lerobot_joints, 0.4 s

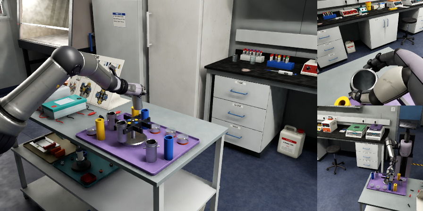R joints 135 18 24 89 54 28 -7, 691 -111 203, 62 50 -60, 63 -78 0, 38, tips 12 12 104, 20 61 105, 5 63 106, -8 36 47. Torso joints 694. Base. Camera -169 -946 627, 72 59 -38, 63 -77 0
{"j1.pos": 135.2, "j2.pos": 17.7, "j3.pos": 24.3, "j4.pos": 89.5, "j5.pos": 53.7, "j6.pos": 27.7, "j7.pos": -6.7, "grip.pos": 47, "thumb_x.pos": 12.4, "thumb_y.pos": 11.6, "thumb_z.pos": 104.5, "index_x.pos": 20.1, "index_y.pos": 61.2, "index_z.pos": 105.3, "middle_x.pos": 5.1, "middle_y.pos": 63.5, "middle_z.pos": 105.7, "ring_x.pos": -8.4, "ring_y.pos": 35.9, "ring_z.pos": 47.2, "t1.pos": 694.2, "forward.pos": 0.0, "left.pos": 0.0, "turn_left.pos": 0.0}

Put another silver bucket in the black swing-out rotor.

{"j1.pos": 136.7, "j2.pos": 30.2, "j3.pos": 21.6, "j4.pos": 92.5, "j5.pos": 40.2, "j6.pos": 16.8, "j7.pos": -9.0, "grip.pos": 29, "thumb_x.pos": 14.5, "thumb_y.pos": 27.4, "thumb_z.pos": 101.5, "index_x.pos": 19.0, "index_y.pos": 55.2, "index_z.pos": 103.8, "middle_x.pos": 5.0, "middle_y.pos": 54.9, "middle_z.pos": 103.1, "ring_x.pos": -8.4, "ring_y.pos": 35.1, "ring_z.pos": 47.4, "t1.pos": 694.2, "forward.pos": 0.0, "left.pos": -0.1, "turn_left.pos": 0.0}
